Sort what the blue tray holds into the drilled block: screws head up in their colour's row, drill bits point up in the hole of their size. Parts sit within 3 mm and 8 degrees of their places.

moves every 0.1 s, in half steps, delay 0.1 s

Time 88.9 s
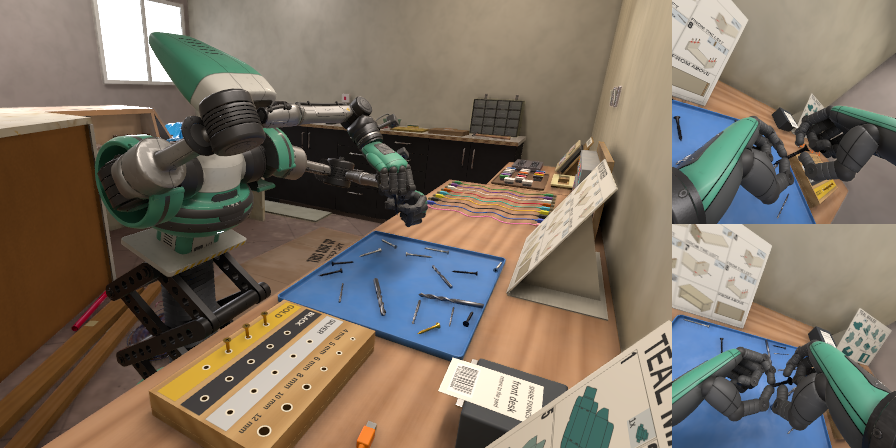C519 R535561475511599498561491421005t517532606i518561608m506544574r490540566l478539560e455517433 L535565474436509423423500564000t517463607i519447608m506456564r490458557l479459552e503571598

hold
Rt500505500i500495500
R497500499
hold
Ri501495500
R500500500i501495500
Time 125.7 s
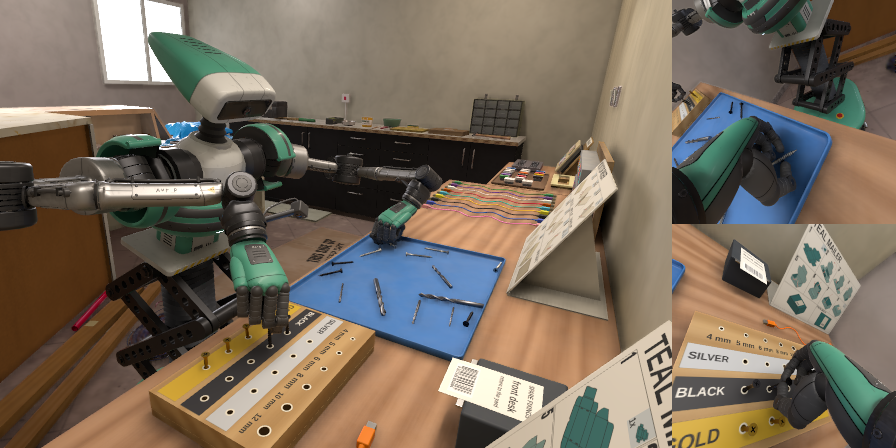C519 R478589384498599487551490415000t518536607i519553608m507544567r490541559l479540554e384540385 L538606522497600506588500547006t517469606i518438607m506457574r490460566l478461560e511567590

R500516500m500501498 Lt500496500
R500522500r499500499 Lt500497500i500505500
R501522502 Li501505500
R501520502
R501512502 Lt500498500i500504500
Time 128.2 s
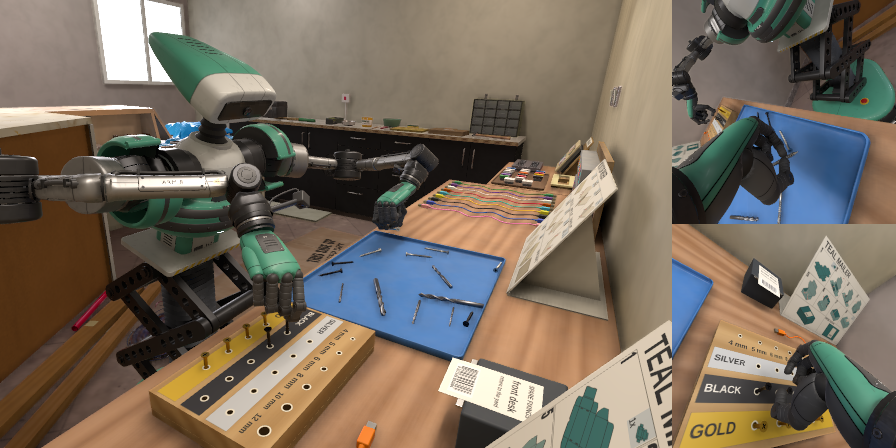C519 R483585391500599488563491423012t517528606i517567608m506544573r490541564l479539557e386537386 L538591511508598479590502543000t518463606i519447608m506456565r490458557l478459552e510564592

R589448617510434497500l500500502 L496460446457504481500
R592446622511432495500r500499501 L496460446457502481500
R592448622511430495500e575470516 L496462446457502481500
R594446621511430495500e580472521 L497460445456500479500
R594444621511430495500e589478527 L497460445456500479500
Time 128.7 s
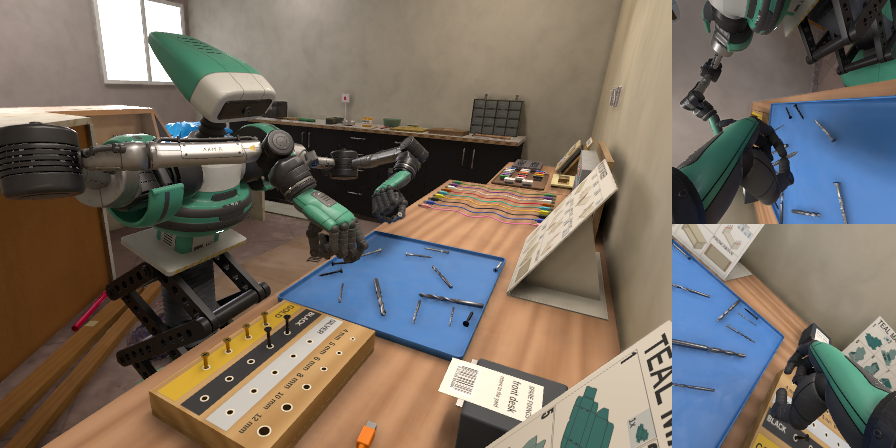C519 R505573420506600498594494466012t517528606i517567608m506544574r490540566l478539559e403528388 L538580497521581445592503540000t518463606i519447608m506456565r490458557l478459552e507564595

R595446623511432495500e602488534 L497460444456498479500
R596446622511432495500e605498540 L496462442458498478500
R594448617511434495500e612508549 L497462444458496478500
R587452608511438495500e611518557 L497466448462496481500
R571460590509448496500e595522556 L497472457468496485500
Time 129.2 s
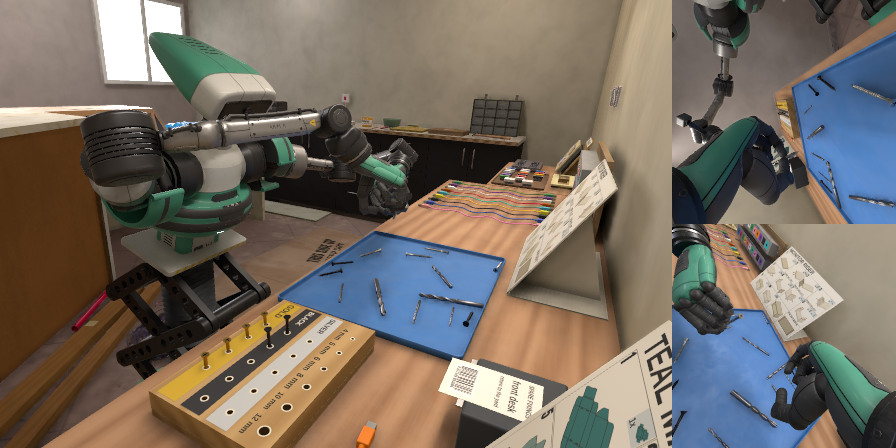C519 R528560450506599510597492523012t517528606i517567608m506544574r490540566l478539559e428525397 L537570481535551421591500541000t518463606i519447608m506456565r490458557l478459552e506567597

R553470570507460496500e572518551 L497476466476496487500
R532482542505476497500 L498488479485498492500
R518490522503488496500 L498492487491498496500
R507496505501496497500 L498498496
hold
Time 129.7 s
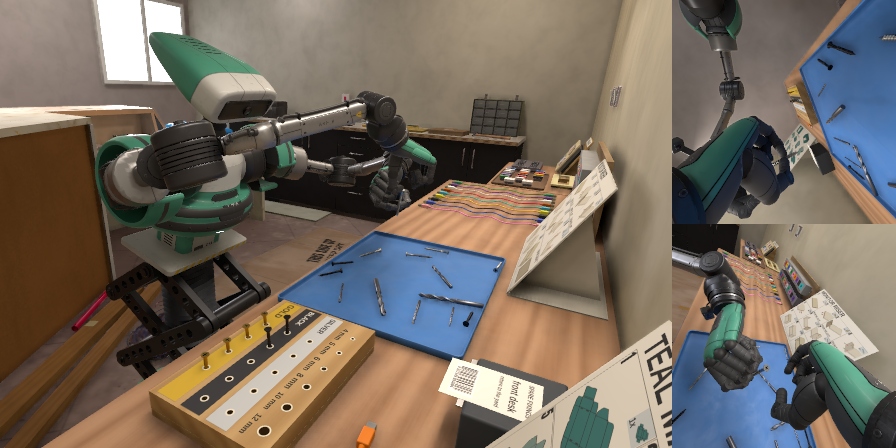C519 R540553466504599516585488551012t517528606i517567608m506544574r490540566l478539559e444528408 L537564474541533415590500543000t518463606i519447608m506456565r490458557l478459552e506570595

hold
R498500501
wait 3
R501502506
R500504513502500499500
R500510522
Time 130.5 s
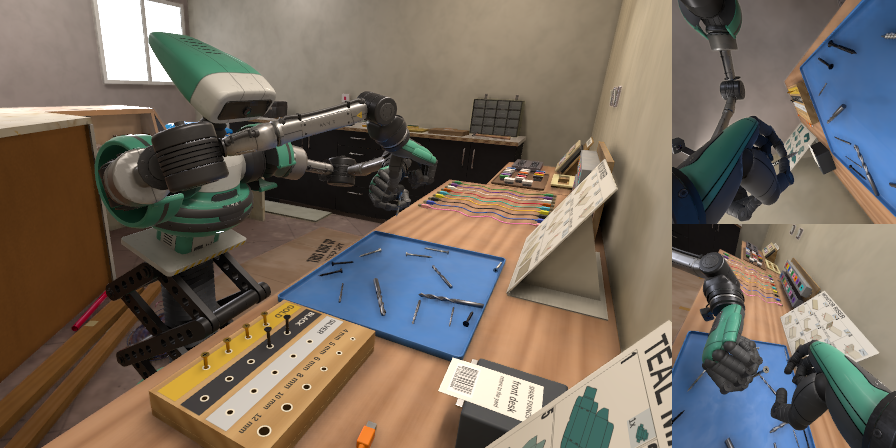C519 R540553466505599517585487551012t517528606i517567608m506544574r490540566l478539559e444528408 L537564474541532415590500543000t518463606i519447608m506456565r490458557l478459552e506570596

R497512526504502498500
R495516530
R492516529
R492516524 Lt500498500i501505497
R493514517
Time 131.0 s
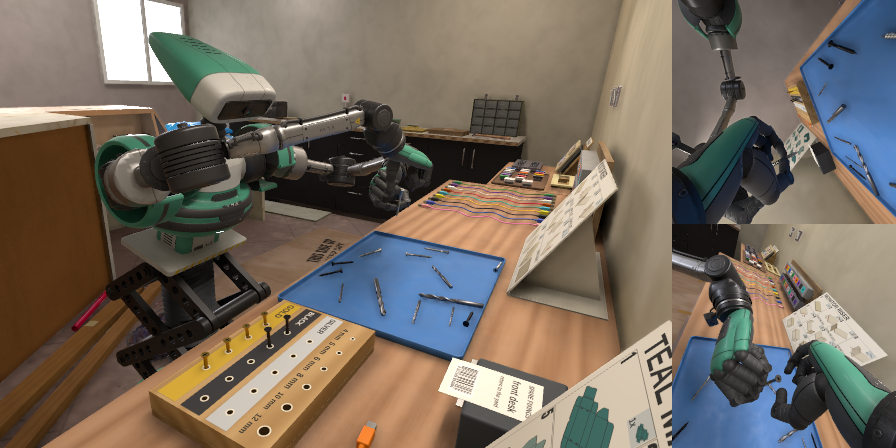C519 R539557473505598518585486550012t517528606i517567608m506544574r490540566l478539559e445529409 L537564474541532415590500543000t518463606i519447608m506456565r490458557l478459552e506570596

R494508510
R497502504
hold
hold
R500500500
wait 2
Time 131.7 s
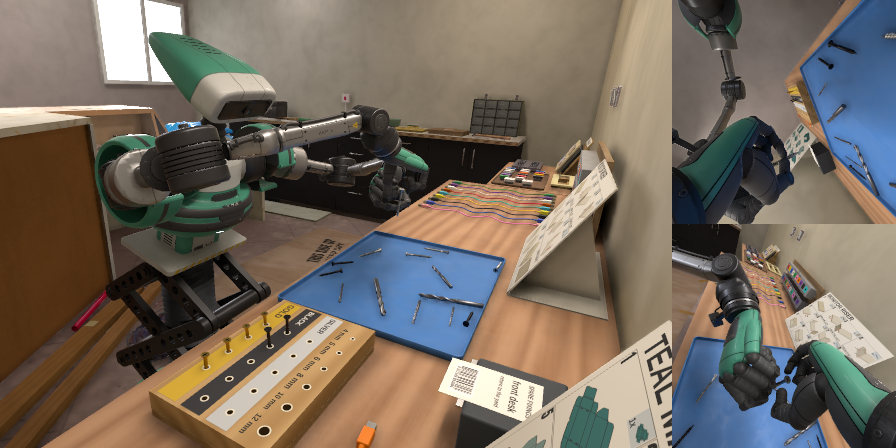C519 R538559475505598518585486550012t517528606i517567608m506544574r490540566l478539559e445529409 L537564474541532415590500543000t518463606i519448608m506456565r490458557l478459552e506570596

hold
R498502501t500505500i500494500
R499504503
Ri501494500
Ri501494499
Ri501494499
Rt500501500i500494500
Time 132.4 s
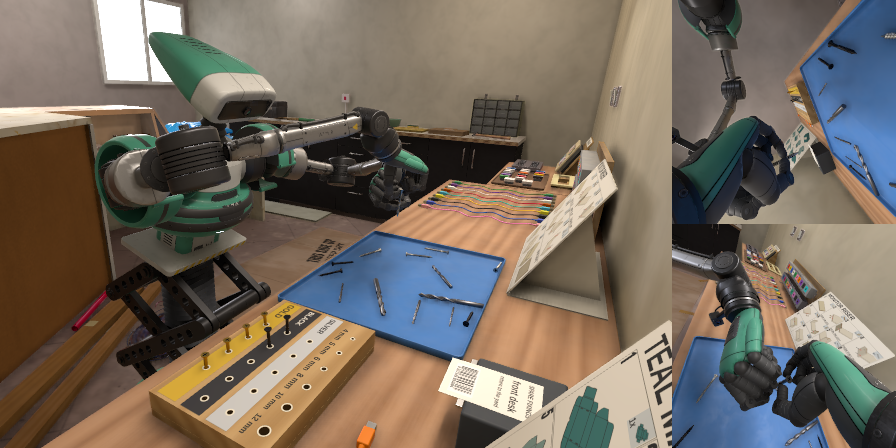C519 R538559475505598518585486550004t517533606i518560608m506544574r490540566l478539559e445530409 L537564474541532415590500543000t518463606i519448608m506456565r490458557l478459552e506570596

Rt500503500i500495500
Rt500504500i500495500
Ri501496499
Rt500499499i500499499
Rt501501498i501497498m500500499r500500499l501500499
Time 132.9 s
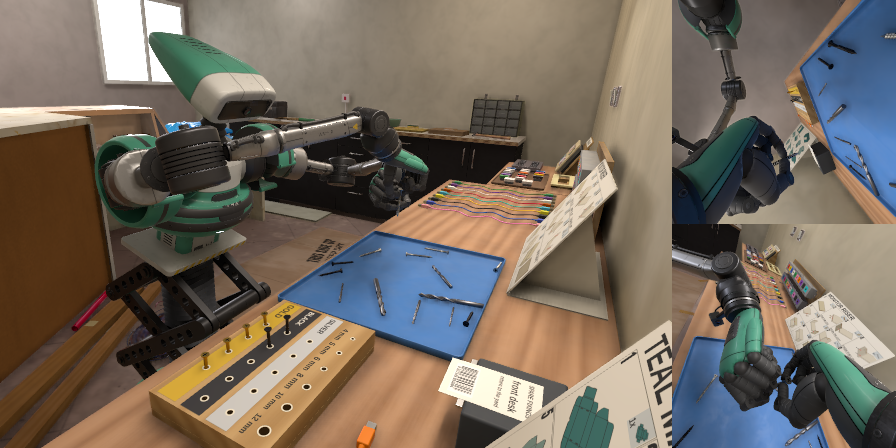C519 R538559475505598518585486550000t517536607i519553609m506543574r490540566l478539559e445530409 L537564474541532415590500543000t518463606i519447608m506456565r490458557l478459552e506570596

Rt501502498m500500497r500500497l501500497
hold
Rt500503499i500497499m500500497r500500497
Rm500500497r500500497l500500498
Rm500500497l500501498 Lt500498500i500502499
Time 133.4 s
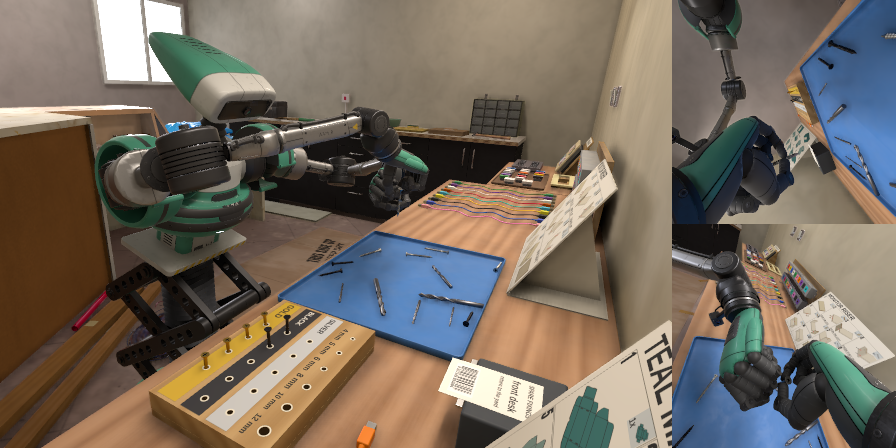C519 R538559475505598518585486550000t518535606i519553608m506544571r490540563l479539557e445530409 L537564474541532415590500543000t517463606i519447608m506456565r490458557l478459552e506570596

Rm500500497r500501498 Lt500501500i500501500
Li500499500
Rr500501499l500501499 Lt500502500i500498500
Lt500503500i500497500
Lt500503500i500497500
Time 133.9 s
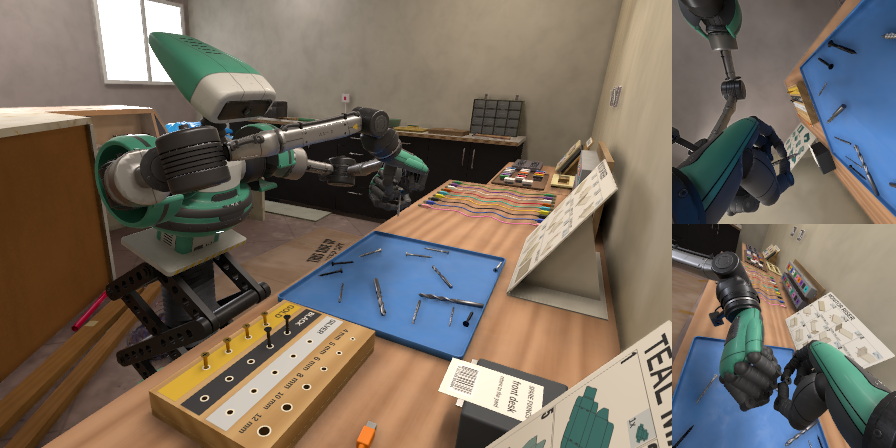C519 R538559475505598518585486550000t517535606i519552608m506544567r490541560l478540554e445530409 L537564474541532415590500543000t517464606i519446608m506456565r490458557l478459552e506570596

Lt500508500i499490500m500501504r500501502l500501502
Li499490500m500500506r500501504l500502503
Lt500504500i499492500m500501507l500501502
Lm500500505l501502503
R501498497 L497498504m500500504r500500502l501501503
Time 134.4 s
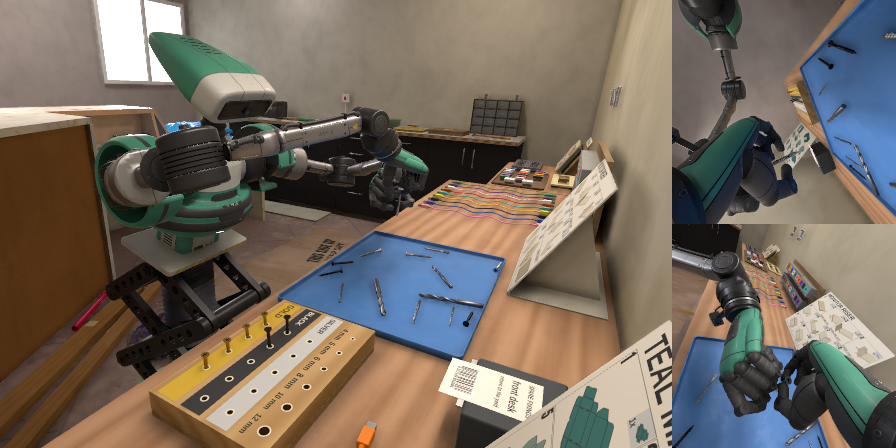C519 R538559475505598518585486550000t517535606i519552608m506544567r490541560l478541554e445530409 L537564474541532415590500543011t517472606i518435608m506456570r490459560l478460555e506570596

R502498495 L496496509l501501503
R504496489 L493492517r500500502
R504496485 L489490523r500500502l500500502
R498498474500506500500e488494490 L490492525503500501500
R488502462498516501500e471486478 L493496526504498504500r500500502
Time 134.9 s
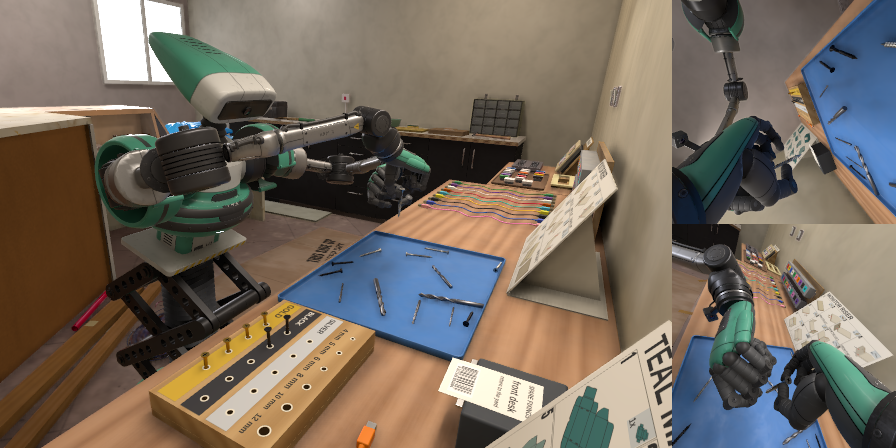C519 R539559473506598519585486550000t517535606i519552608m506544567r490541560l478541554e445530408 L536563477541532415590500543011t517472606i518434608m506456574r490459563l479462558e504568599

R469506437496532502500e446474464 L505504524509494513500
R452514412493548504500e421466452 L518514522516490523500r500500502
R435518387491564504500e404460451 L530526521523486533500
R422524371490574507500e397466455 L539534521529480541500
R418524362490580507500e402474464 L546540520534476546500
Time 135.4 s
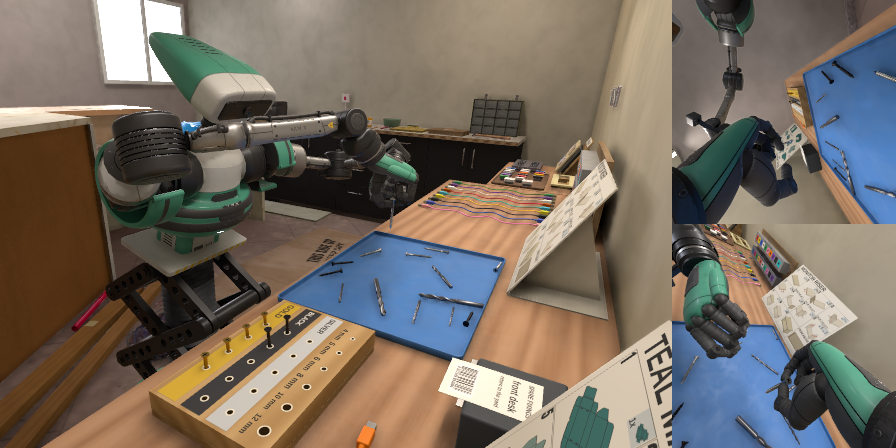C519 R531562456509599512597489521000t517535606i519552608m506544567r490541560l478541554e431524400 L538566483540547421587508549011t517472606i518434608m506456574r490459566l479461559e503565601

R416526358488582508500e410484471 L548540521536472545500
R418526358488582508500e422492478 L548542521536472545500
R418526358488582508500e434498484 L548542521536468545500
R420526357487582509500e446504486 L547542519537468542500
R421526358487582509500e459508489 L547540519536466540500
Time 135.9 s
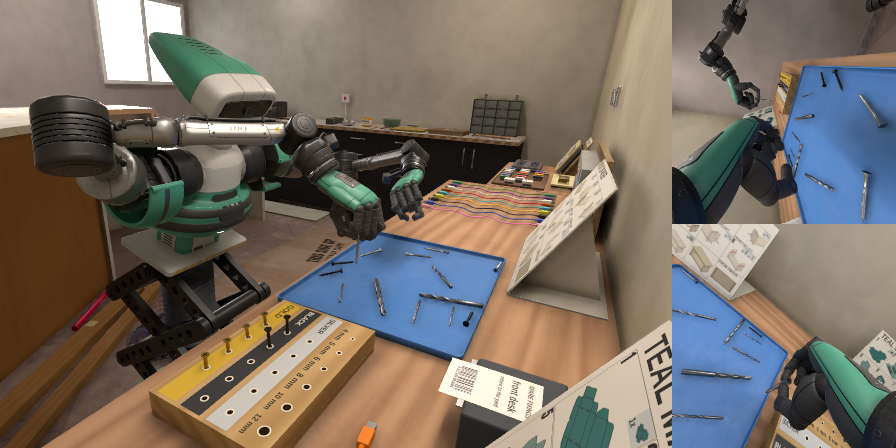C519 R511568420507600499589493455000t517535606i519552608m506544567r490541560l478541554e408521392 L550577489530580449567521571011t517472606i518434608m506456574r490459566l479461559e508565594

R427524371488574508500e469508491 L549540518535464539500
R438520388490564507500e479506495 L546540517535462539500
R452518417492548506500 L545540518534460537500
R469520446494532505500 L542540517534460532500
R484520472496518504500e505518493 L538534514529466528500
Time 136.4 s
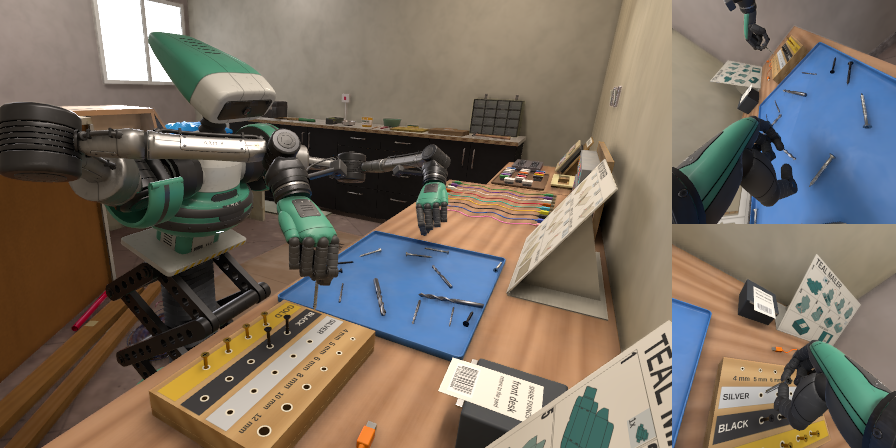C519 R494574391499599489550491414000t517535606i519552608m506544567r490541560l478541554e400523390 L561588494509598482535514593011t517472606i518434608m506456574r490459566l479461559e514564584

R494520487e505518493 L530526512524472522500
R498518496e504516494 L520518508516480514500
R500514500 L511510504510488506500
R501508502 L505504502
L501500502
